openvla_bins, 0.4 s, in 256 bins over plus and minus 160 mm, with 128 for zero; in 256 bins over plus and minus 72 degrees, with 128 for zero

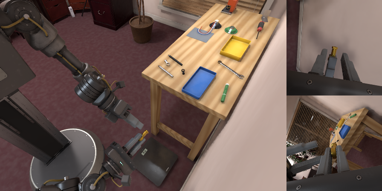R -11 157 608, 67 -61 42, 54 79 28, 12. L -23 106 606, 69 62 37, 50 -4 -86, 32. Camera 683, -5 -61 -79

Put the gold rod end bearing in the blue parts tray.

128 128 128 128 128 128 0 138 135 132 128 128 128 75
